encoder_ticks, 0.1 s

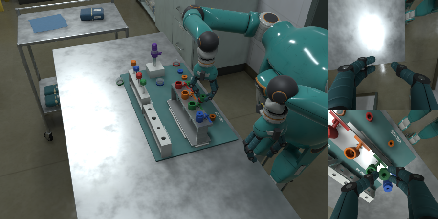R joints 103 46 -65 106 -80 97 123, 413 -50 183, 0 1 -100, -77 64 0, 18, tips 0 -17 145, 12 17 146, -12 18 146. L joints 95 92 -58 111 -70 102 -145, 400 337 251, 1 0 -100, -98 17 -1, 34, tips 0 26 145, 12 -25 147, -12 -25 146. Torso joints 464. Base. Camera 857 822 945, -23 -72 -65, -95 31 0
3218,2576,1305,3258,1135,3148,3446,18,0,-17,145,12,17,146,-12,18,146,3129,3099,1385,3314,1250,3205,396,34,0,26,145,12,-25,147,-12,-25,146,464,0,0,2048

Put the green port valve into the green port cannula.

3228,2588,1286,3221,1138,3141,3648,3,0,-9,142,12,10,144,-12,11,144,3128,3098,1384,3313,1249,3204,396,34,0,26,145,12,-25,146,-12,-25,146,465,0,0,2048
